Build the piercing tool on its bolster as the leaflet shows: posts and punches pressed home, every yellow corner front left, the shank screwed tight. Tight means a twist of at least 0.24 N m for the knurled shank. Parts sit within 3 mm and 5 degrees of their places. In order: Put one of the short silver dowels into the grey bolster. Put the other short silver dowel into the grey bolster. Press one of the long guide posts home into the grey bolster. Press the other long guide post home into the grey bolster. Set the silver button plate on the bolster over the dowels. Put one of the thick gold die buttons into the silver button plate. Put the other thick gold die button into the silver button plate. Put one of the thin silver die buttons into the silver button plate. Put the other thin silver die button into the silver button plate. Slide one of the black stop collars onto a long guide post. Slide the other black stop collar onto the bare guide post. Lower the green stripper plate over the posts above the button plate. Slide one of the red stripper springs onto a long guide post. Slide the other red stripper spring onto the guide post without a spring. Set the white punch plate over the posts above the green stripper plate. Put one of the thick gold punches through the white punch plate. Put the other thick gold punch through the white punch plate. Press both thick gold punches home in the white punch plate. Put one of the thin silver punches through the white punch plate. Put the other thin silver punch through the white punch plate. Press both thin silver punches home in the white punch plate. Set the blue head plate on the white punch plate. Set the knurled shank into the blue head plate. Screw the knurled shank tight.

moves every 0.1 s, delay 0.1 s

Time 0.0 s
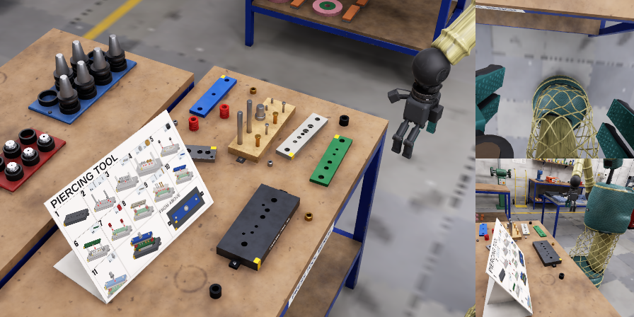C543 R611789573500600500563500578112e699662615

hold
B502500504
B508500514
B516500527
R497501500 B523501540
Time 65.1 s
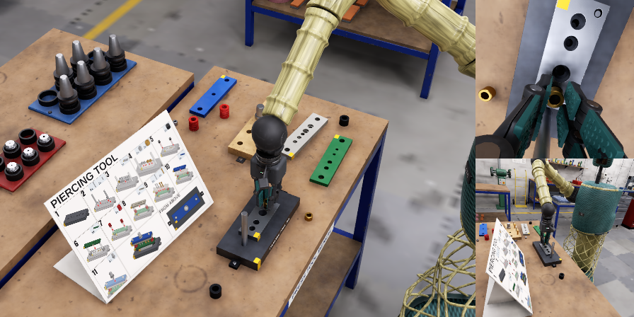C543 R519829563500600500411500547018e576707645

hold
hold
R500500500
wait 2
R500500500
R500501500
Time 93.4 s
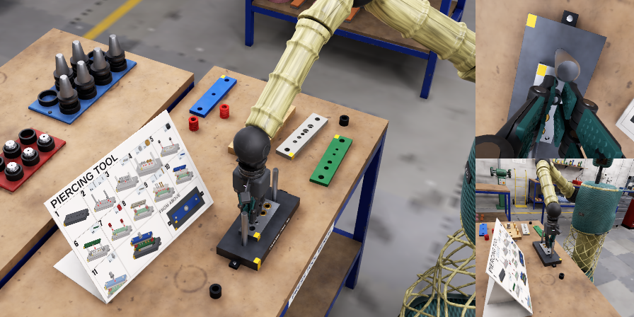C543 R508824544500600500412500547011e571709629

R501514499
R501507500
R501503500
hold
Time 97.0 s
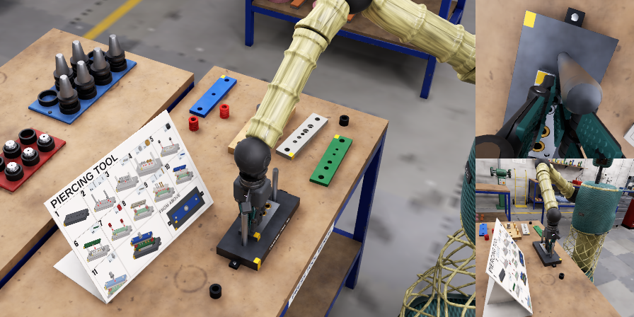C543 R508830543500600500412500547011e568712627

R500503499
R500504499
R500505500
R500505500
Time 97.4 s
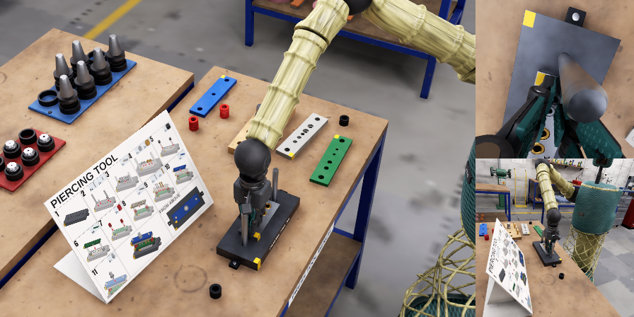C543 R508832543500600500412500547011e568713627

R500503500
R500502500
R500502500
hold
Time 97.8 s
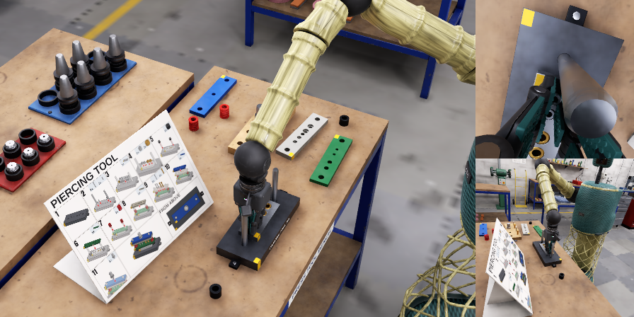C543 R508833543500600500412500547011e568714626

hold
R500500500500500500540
R500500500500500500540
R500500500500500500540
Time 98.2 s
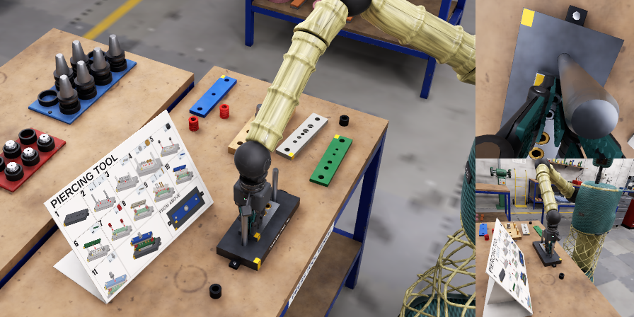C543 R508833543500600500412500547024e568714626

R500501500500500500538
hold
hold
R500497500
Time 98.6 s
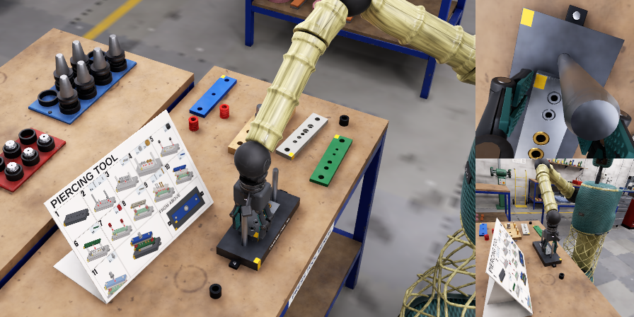C543 R508833543500600500412500547062e568714626

R500492500
R499484498
R498474494e505491500
R493468485e503492493
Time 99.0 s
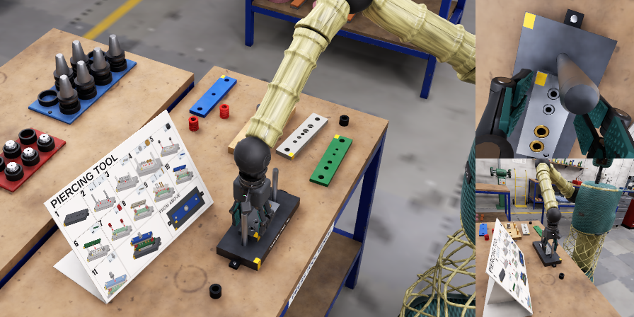C543 R507826542500600500412500547062e569711627

R487468473e500496481
R482475461e495503469
R478483452e491511459
R476492449e489518453
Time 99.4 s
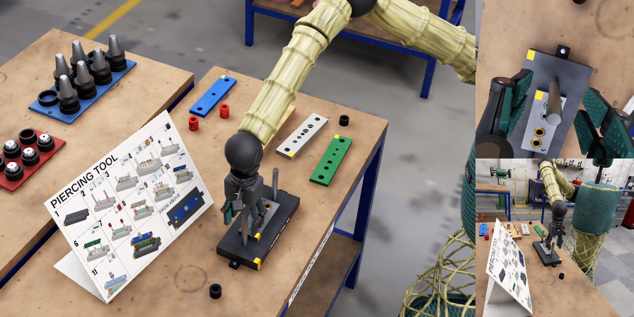C543 R501816529500600500412500547062e569710619

R476501449e489524451
R477507452e490527452
R481512458e492527458
R485517468e494525467
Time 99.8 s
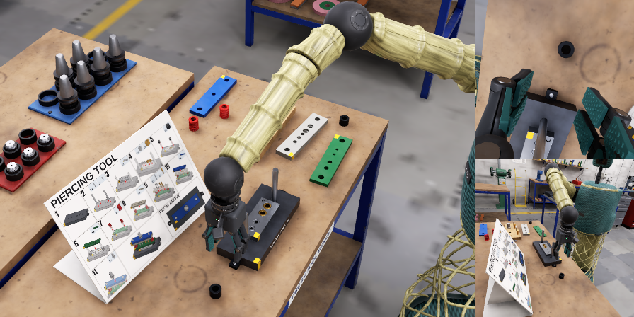C543 R491816508501600500412501547062e564720598

R490519480e495521478
R494518489
R498513496
R500507500
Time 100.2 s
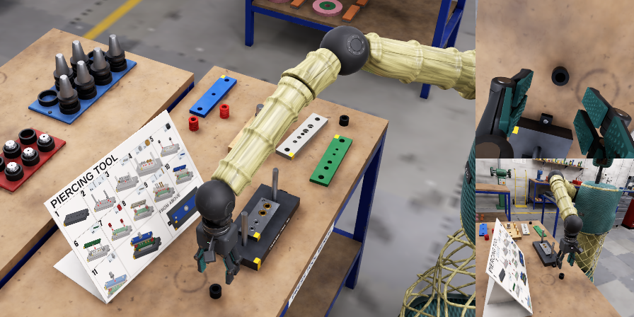C543 R487824500501600500412500547062e562730587

hold
R500501500
hold
hold
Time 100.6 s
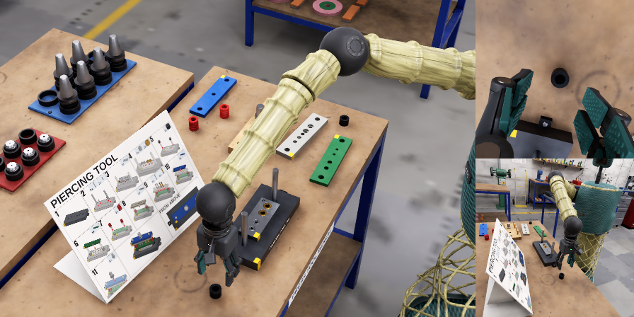C543 R487825500500600500412500547062e561731587

R499505500
R498512499
R495522497
R493528496
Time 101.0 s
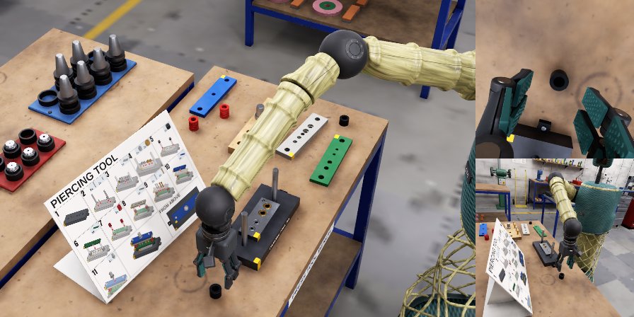C543 R487829500500600500412500547062e561732586

R495526497
R498521500e496515499
R500513501
R500509500
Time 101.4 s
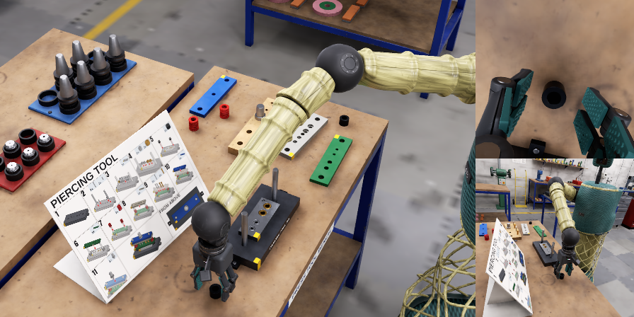C543 R485840499500600500412500547062e559741584

R500504499
hold
hold
hold
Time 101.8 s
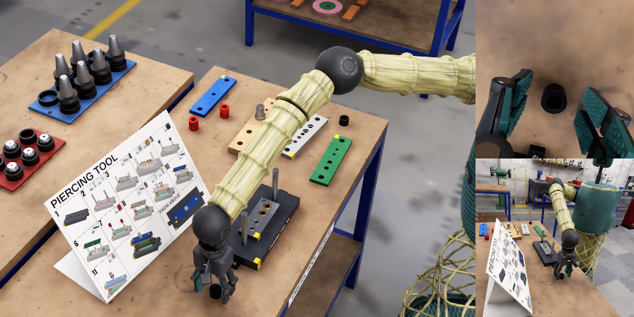C543 R485841499500600500412500547062e559741584

R500500500500500500460
R500500500500500500460
R500499500500500500460
R500499500500500500466
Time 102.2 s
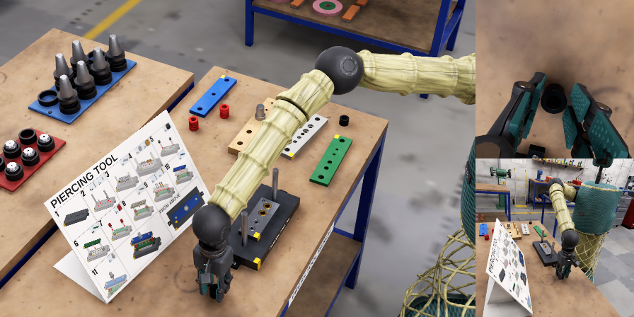C543 R485841499500600500412500547028e559742584

R501499500
R501494500
R500485501
R501472504
